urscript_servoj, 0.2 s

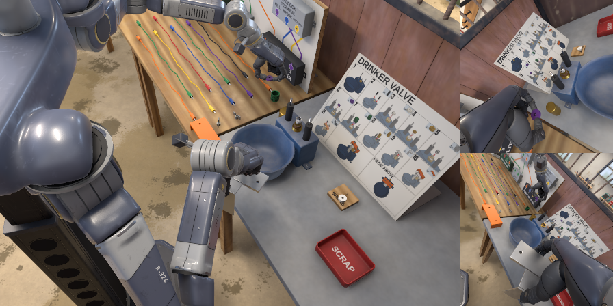R joints 57 52 -95 127 43 -74 21, 364 -65 233, 0 0 -100, 71 71 0, 83, tips 16 -2 125, 24 96 126, 6 96 126, -10 43 56, -22 42 51. L joints 63 74 -97 78 82 -44 -11, 569 310 183, 0 0 -100, -91 42 0, 7, tips 18 -31 106, 19 -61 108, 6 -44 63, -10 -42 56, -22 -42 51. Torso joints 718. Base. Camera 225 -578 978, 15 61 -78, 97 -24 -1
servoj([0.9962, 0.9031, -1.6552, 2.2162, 0.7468, -1.2864, 0.3597]) # right
rq_move(35) # right
set_thumb([0.016, -0.002, 0.125]) # right
set_index([0.024, 0.096, 0.126]) # right
set_middle([0.006, 0.096, 0.126]) # right
set_ring([-0.010, 0.043, 0.056]) # right
set_little([-0.022, 0.042, 0.051]) # right
servoj([1.1073, 1.2862, -1.6880, 1.3692, 1.4244, -0.7616, -0.1917]) # left
rq_move(237) # left
set_thumb([0.018, -0.031, 0.106]) # left
set_index([0.019, -0.061, 0.108]) # left
set_middle([0.006, -0.044, 0.063]) # left
set_ring([-0.010, -0.042, 0.056]) # left
set_little([-0.022, -0.042, 0.051]) # left
set_torso([0.718])
set_base([0.000, 0.000, 0.0000])

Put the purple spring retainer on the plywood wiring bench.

servoj([0.9978, 0.9023, -1.6576, 2.2148, 0.7455, -1.2838, 0.3586]) # right
rq_move(74) # right
set_thumb([0.018, 0.037, 0.123]) # right
set_index([0.023, 0.075, 0.127]) # right
set_middle([0.006, 0.077, 0.124]) # right
set_ring([-0.010, 0.044, 0.055]) # right
set_little([-0.021, 0.041, 0.051]) # right
servoj([1.1664, 1.2042, -1.7019, 1.2834, 1.4749, -0.7325, -0.3795]) # left
rq_move(255) # left
set_thumb([0.017, -0.035, 0.104]) # left
set_index([0.020, -0.055, 0.105]) # left
set_middle([0.006, -0.045, 0.063]) # left
set_ring([-0.010, -0.042, 0.057]) # left
set_little([-0.021, -0.041, 0.051]) # left
set_torso([0.719])
set_base([0.000, 0.000, 0.0001])
